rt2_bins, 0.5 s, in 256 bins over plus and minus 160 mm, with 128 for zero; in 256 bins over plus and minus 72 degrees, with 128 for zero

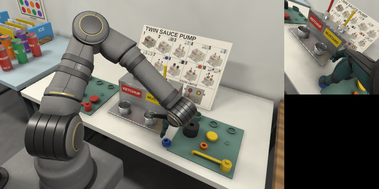R 382 -136 58, -6 21 -98, 98 22 -1, 60, tips 13 3 104, 20 75 105, 6 75 105. Base. Camera -136 -322 616, 70 38 -60, 49 -87 2

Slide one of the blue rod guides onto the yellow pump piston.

0 119 114 117 151 132 129 65 128 128 128 128 128 128 128 128 128 128 128 128
